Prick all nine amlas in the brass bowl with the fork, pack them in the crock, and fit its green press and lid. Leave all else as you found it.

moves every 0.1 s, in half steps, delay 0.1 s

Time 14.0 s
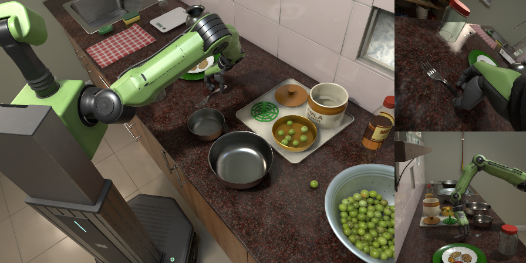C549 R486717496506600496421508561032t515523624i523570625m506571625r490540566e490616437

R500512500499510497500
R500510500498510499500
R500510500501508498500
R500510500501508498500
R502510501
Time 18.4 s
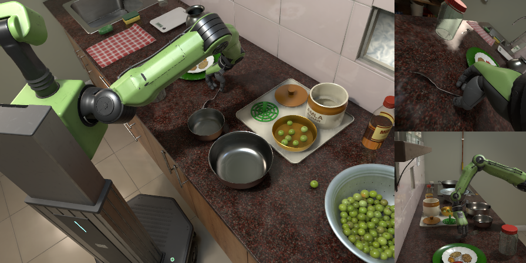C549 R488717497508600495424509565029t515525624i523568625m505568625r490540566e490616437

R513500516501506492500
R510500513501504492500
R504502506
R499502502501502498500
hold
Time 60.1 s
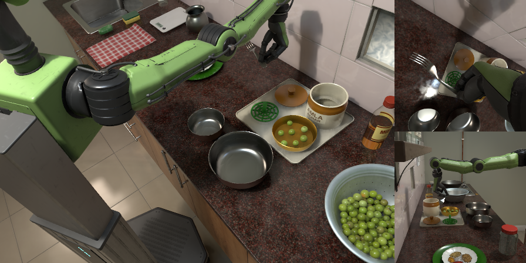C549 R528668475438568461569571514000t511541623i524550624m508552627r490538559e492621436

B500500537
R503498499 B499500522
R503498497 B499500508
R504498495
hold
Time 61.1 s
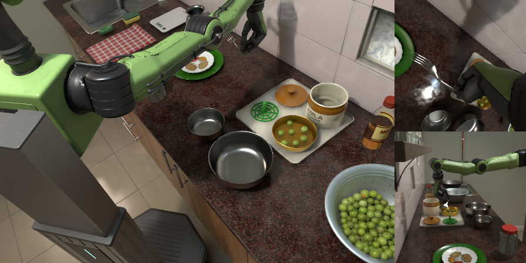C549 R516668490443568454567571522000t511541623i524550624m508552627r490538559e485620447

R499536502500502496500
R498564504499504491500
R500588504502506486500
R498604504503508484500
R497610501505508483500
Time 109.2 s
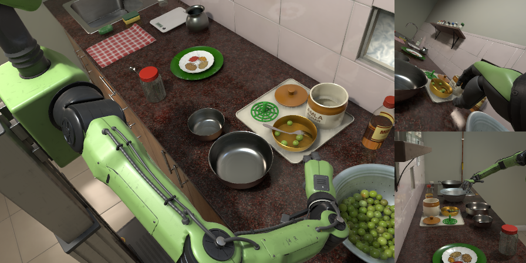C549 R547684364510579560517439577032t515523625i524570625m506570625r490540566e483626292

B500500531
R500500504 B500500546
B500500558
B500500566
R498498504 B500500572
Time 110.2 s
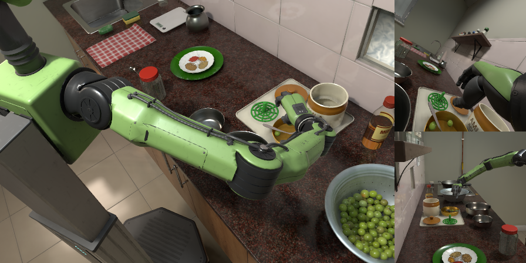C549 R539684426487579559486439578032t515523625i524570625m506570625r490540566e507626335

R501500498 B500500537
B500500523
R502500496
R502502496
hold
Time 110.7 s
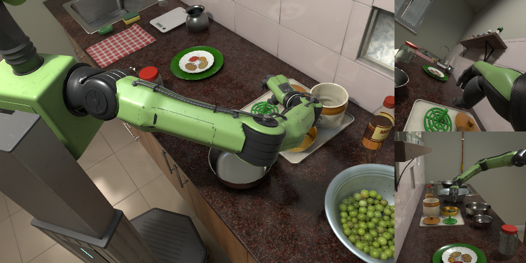C549 R531684444479579557477439576032t515523625i524570625m506570625r490540566e511626350

R500500500
hold
hold
R501502492495502507500
R506506481489504515500
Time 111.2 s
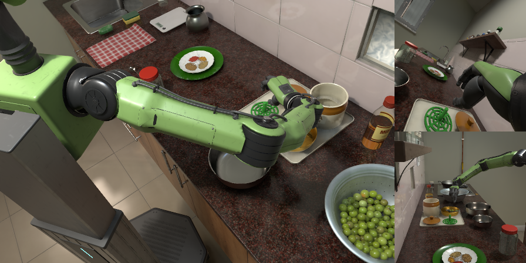C549 R532684443480579557477439576032t515523625i524570625m506570625r490540566e511626349

R510514467479508528500
R513520455473514538500
R515530445469518543500
R512538442467522540500
R508546451474522530500
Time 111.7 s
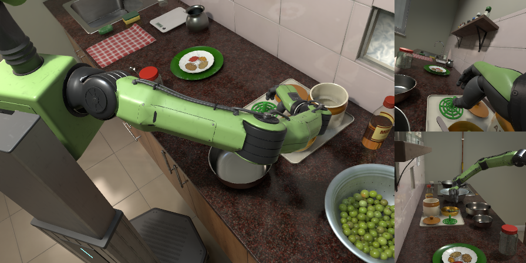C549 R534689433463581545500452588032t515523625i524570625m506570625r490540566e511624349

R503550462481522518500
R501542478489516506500
R499528493494510499500
R498516499
R500508500499502497500
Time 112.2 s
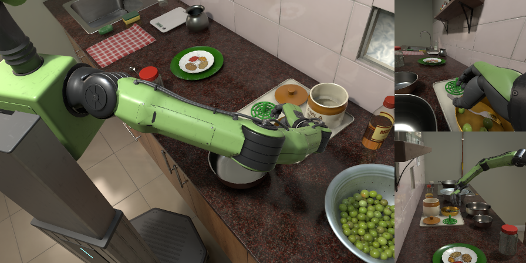C549 R535700424457582539522467592032t515523625i524570625m506570625r490540566e510626346

hold
hold
hold
R496506505499502497500
R493516510498506495500
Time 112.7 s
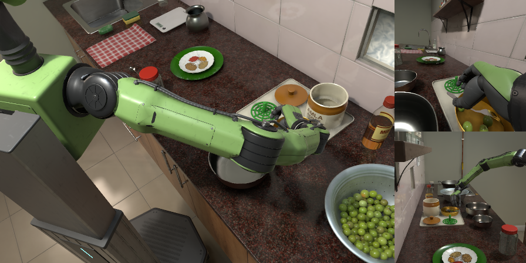C549 R535701425459582539522468592032t515523625i524570625m506570625r490540566e510626346

R490524513497508492500
R488528512496510489500
R488526512497510492500
R491520511501508494500
R494512508500506496500
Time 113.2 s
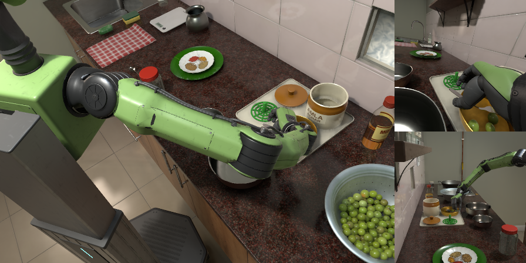C549 R533707428467586540527468591032t515523625i524570625m506570625r490540566e508629344

R496508505500504496500
R497506501
hold
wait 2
Rt500507500i500495500m500496500
R499500502
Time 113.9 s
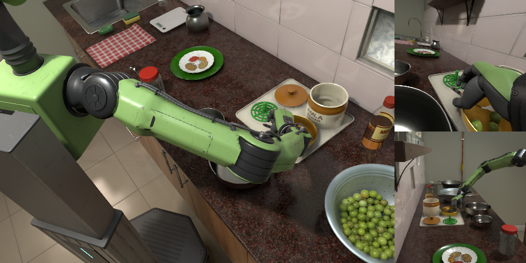C549 R532709429471587541529467590032t515523625i524570625m506570625r490540566e507631343

Rt500507500i500495500m500496500
Rt500505500i500495500m500496500
R500500500t500505500i500495500m500496500
Rt500505500i500495500m500496500
Rt500505500i500495500m500496500
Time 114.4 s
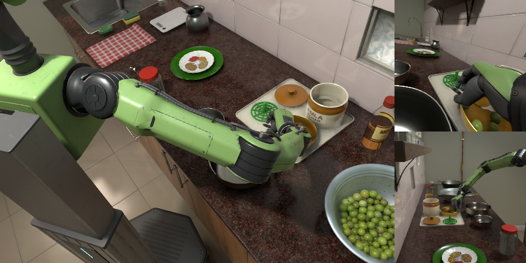C549 R532709429471587541529467590016t515532625i524562625m506564625r490540566e507631343

Rt500505500i500495500m500496501
Rt500506500i500494500m500496501
Rt500506500i500494500m500495500
Rt500506500i500494500m500494500
Rt500502499i500498499m500494499
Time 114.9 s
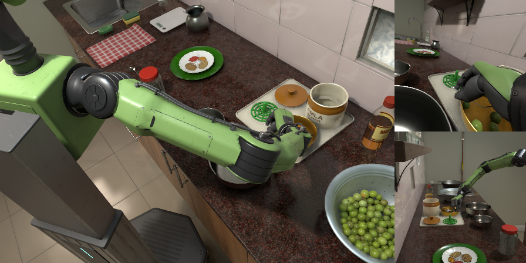C549 R532709429471587541529467590002t515539625i524556626m506558626r490540566e507631343

Rm500494500
Rt500506498i499495498m500499499r500500499
Rt501512496i498493498m500499498r500500497
hold
Rm500498498r500500497
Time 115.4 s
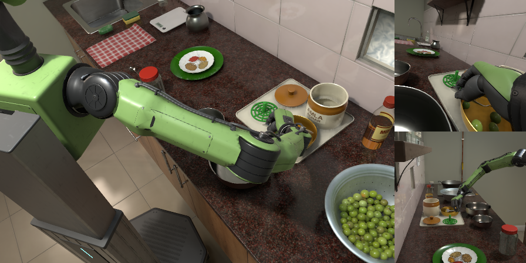C549 R532709429471587541529467590000t515540625i524554626m506553625r490540565e507631343

Rr500500497
Rt500510497
Rr500500497
hold
R500496500t501515494i498491497m499496498r500501497
R501492498501496503500t502518492i498489496m499494497r500501497
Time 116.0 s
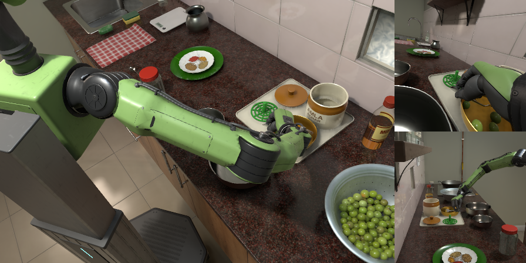C549 R532709429471587541529467590000t515541625i524554626m507554624r490540560e507631343

R502482496499492506500t502519492
R503472493498488510500r500501498
R504462491499484513500
R504452491501482513500
R503446493503480514500
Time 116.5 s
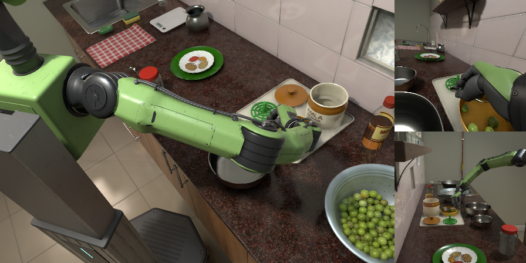C549 R532702427460584537522470593000t515542624i525553626m506554625r490542556e510626346

R501444494505480513500
R487454510513482506500
R465472535520484493500
R450492561527488477500
R445506579534496462500
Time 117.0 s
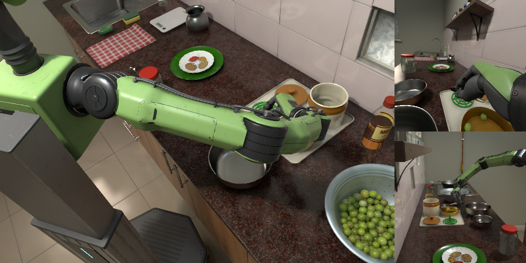C549 R528691431452579538507460591000t515542624i525553626m506554625r490542556e512622349

R452510586536504452500
R469508589533512444500
R488506584526520439500
R506504579518528438500
R521500572512534437500
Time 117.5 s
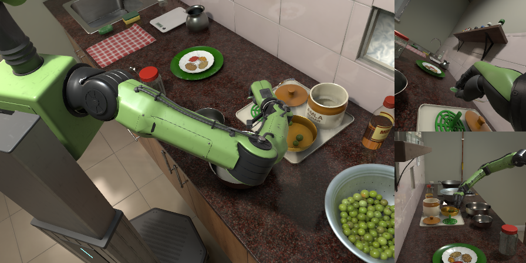C549 R521693454495578562489438578000t515542624i525553626m506554625r490542556e506636346

R533498564504536439500
R538498558497538442500
R543498551489540445500
R545498547480538450500
R545500543473534456500
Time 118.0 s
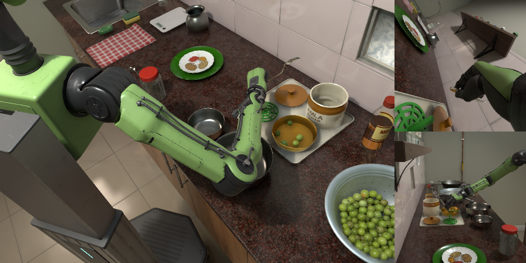C549 R533692469554566552484447583000t515542624i525553626m506554625r490542556e496658352

R540502539464530463500
R534504536457526469500
R528504536450518474500
R521508533444512478500
R513512530439504485500
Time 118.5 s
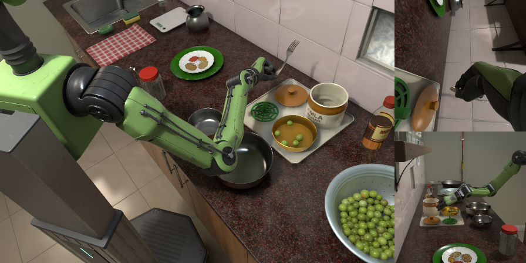C549 R543693477581558513494485599000t515542624i525553626m506554625r490542556e486675375

R505516528437496490500
R495518526435488494500
R485520524435480498500
R480522522436474503500
R474522519439468506500
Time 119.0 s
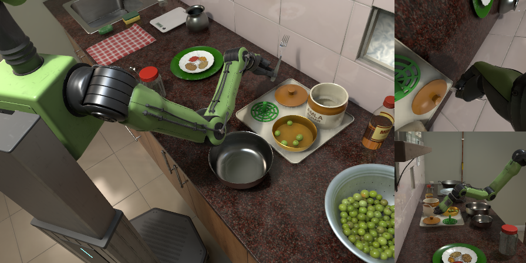C549 R543697483584553490485542589000t515542624i525552626m506555625r490542556e480675401

R471522518442464508500
R469524517443460511500t503518493r500501499
R466524514446458514500
R462522512449456517500
R460520511453454519500
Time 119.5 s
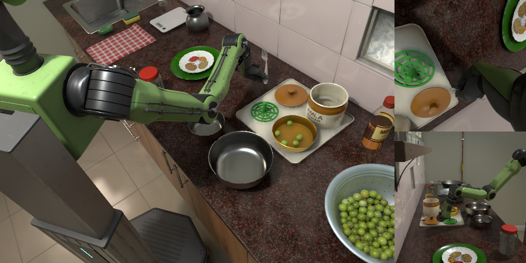C549 R535704487583555491454576546000t515542624i525552626m506555625r490543555e476669419

R459520511455450520500
R458520506458450521500
R457520503462450523500
R462524503469456522500
R471534503477466518500
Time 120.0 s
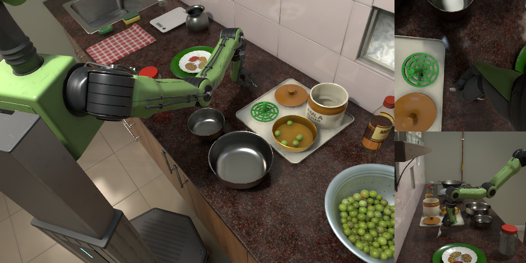C549 R523710489572569503431572489000t515542624i525552626m506555625r490543555e472661431

R482538501486478513500
R490532502t504518493i496490496
R497520503
R500512500
R500506500500500500500
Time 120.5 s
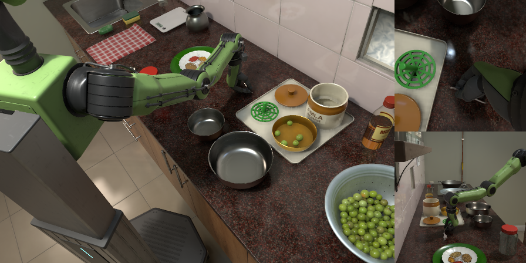C549 R520718490566575506429565474000t515542624i523553626m506553624r490543555e471657436

R500502500i498488495m500495498
R500500500
hold
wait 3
R502500496
hold
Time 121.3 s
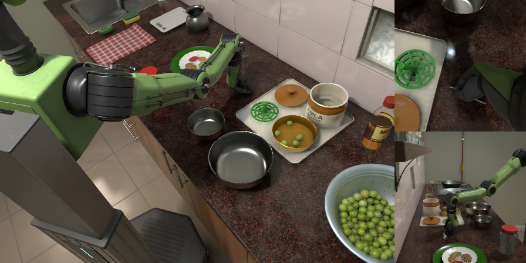C549 R520718490566575506428565474000t516541624i524553626m507553624r490543555e471657436

hold
hold
R498498495500488500500t501509497i498494498m499498500
R494496493498476499500t500499500i500499500m500499500
R492496492498482499500t500499500i500501500m500502500
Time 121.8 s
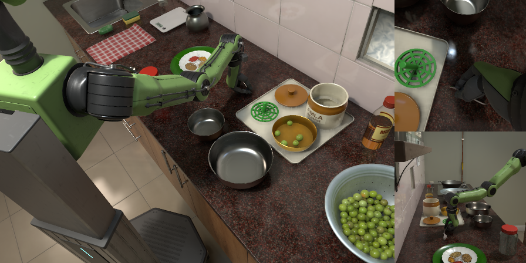C549 R519718490566575509430565470000t516541625i524554626m506553625r490543555e471658435

R493494495t500498500i500502500m501503500
R493496497t500497500i500505500m500505500
R494496498500500500500t500492499i500510499m500508500r500499503
R496496498t500484499i500517499m500516500r500498506
Ri499513499r500498508
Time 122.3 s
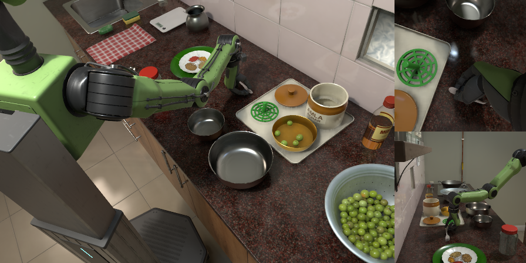C549 R518717489565575513432565466010t516535624i524561626m507560624r490542557e470662432

R498500499t499490500m500509501r500498506
Rm499508502r500499505
Rm499508502
Rm499509502
R500502500t500501500i500499500m499508502
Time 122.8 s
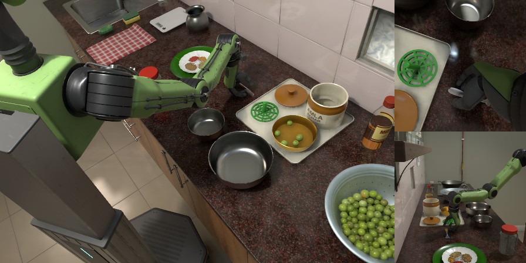C549 R518716489565575513432565466032t515522624i524571625m506567624r490540565e470662432

R500496500500496500500m499508502
R499484497501494498500m500508502
R499468497502492496500
R498456499503494497500m501499500
R493460506509510495500m500496499
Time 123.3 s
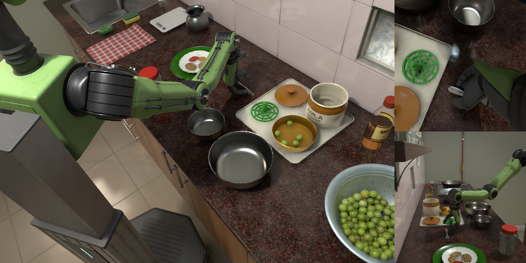C549 R517711489565574516434566463035t515523624i523571625m506576626r490540566e469664430

R487474510516530494500m500495499
R483486514520546493500
R481494518524556495500
R481496520525562498500
R481496520526562500500
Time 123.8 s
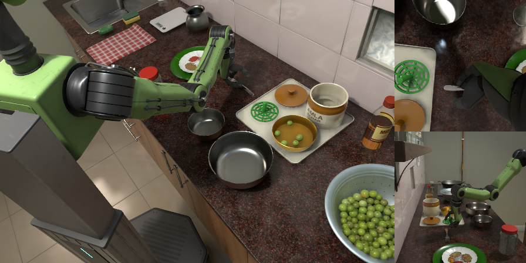C549 R514706492572569504431573499032t515523624i523571625m506571625r490540566e467665430

R480494522526562500500
R481496520528562501500
R482496521527560503500
R483496519528560505500
R484494522527560507500
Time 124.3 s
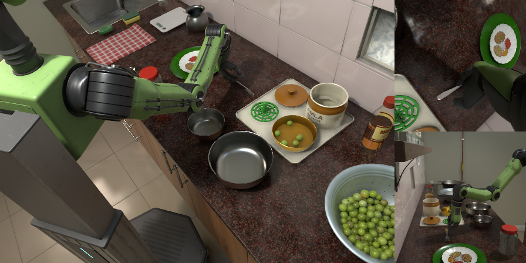C549 R509705496566572480445565553032t515523624i523571625m506571625r490540566e465666431

R485496520529560508500
R487494520528560510500
R488494519528560512500
R488494519528558512500
R488496517525552513500
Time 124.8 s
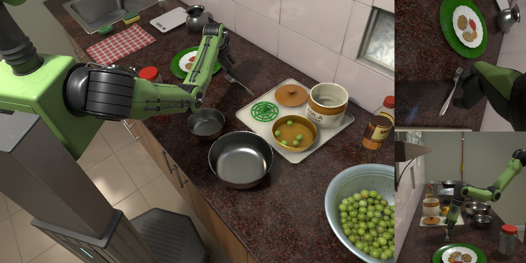C549 R505704501545584469481543588032t515523624i523571625m506571625r490540566e464667431

R493498512518538510500
R497500507513524506500
R498500504507512503500
R497500501504506502500
hold
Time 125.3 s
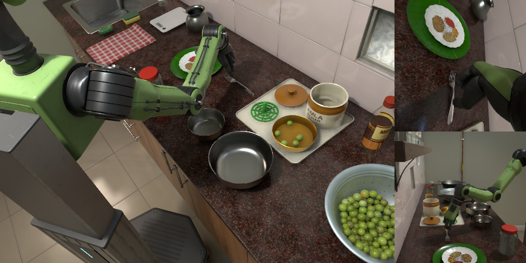C549 R503704503531590470503531595032t515523624i523571625m506571625r490540566e464668429

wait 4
R499498502
hold
hold
hold
B500500495
B500500481
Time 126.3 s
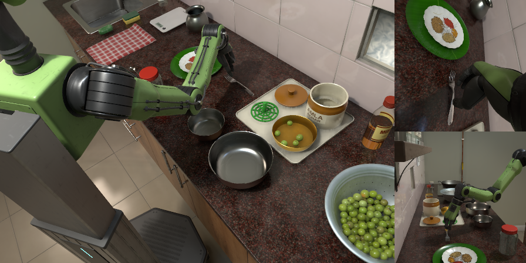C549 R503704503531590470503530595032t515523624i523571625m506571625r490540566e464668429

R503500499 B500500463
R503500497 B500500451
B500500451
B500500463
B500500482
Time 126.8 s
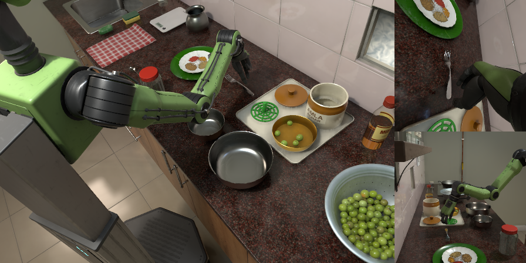C549 R519704487527590467515530594032t515523624i523571625m506571625r490540566e470668419

R496500505
hold
hold
hold
hold
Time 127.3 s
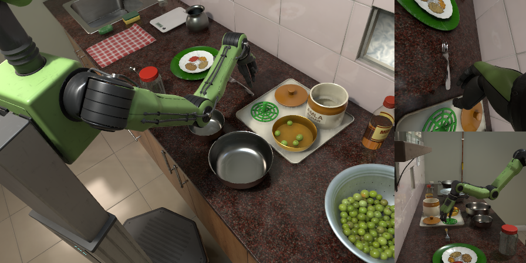C549 R521704484526590466518530594032t515523624i523571625m506571625r490540566e471668417

hold
R497498507506508502500
R496498515513520506500
R495500526523534508500
R492502534531546513500
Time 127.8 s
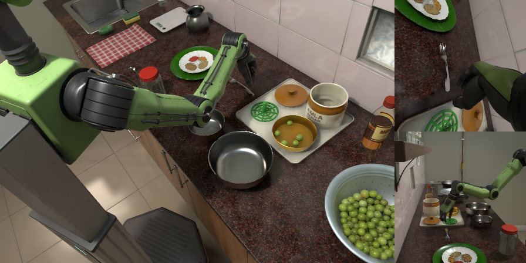C549 R521704485522592468524527593032t515523624i523571625m506571625r490540566e471668417

R489514537534552517500
R488524534533552519500
R490526524526540515500
R492520514516524509500
R495514507508512506500
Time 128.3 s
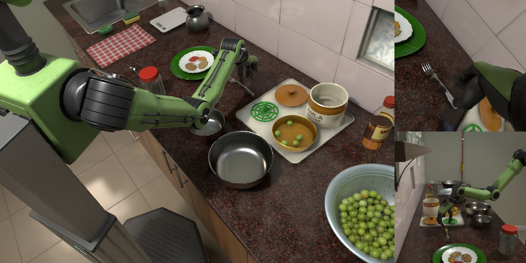C549 R518708494500599490559508580032t515523624i523571625m506571625r490540566e469670416

R497508503
R498502499502502501500
R500500500
hold
hold
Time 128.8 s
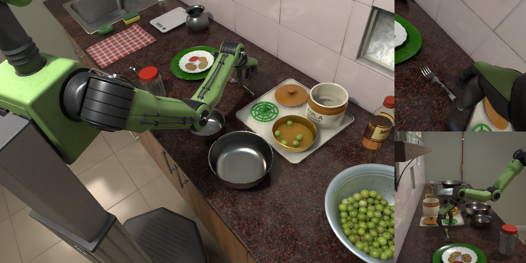C549 R517710495496600494564507577032t515523624i523571625m506571625r490540566e468671416

R498506499
R497514501
R495524502
R495528502501500503500
R497524501
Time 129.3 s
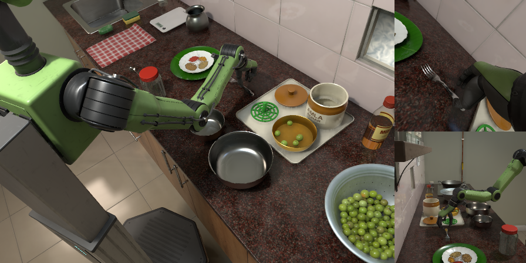C549 R516713496496600494564507577032t515523624i523571625m506571625r490540566e468671416

R497516501
R497510501
R498506499
hold
hold
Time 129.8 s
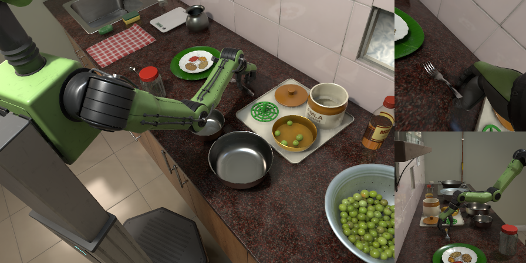C549 R516717496495600494564507577032t515523624i523571625m506571625r490540566e467671415

R500502500
R498504499
R497508497
R496510498
R498510499
R500510500
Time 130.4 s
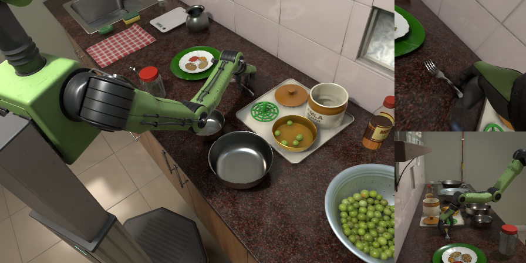C549 R515719495495600495564507577032t515523624i523571625m506571625r490540566e467672415

R500510500
hold
R500506500
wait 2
R499502497
R499498497i501501501
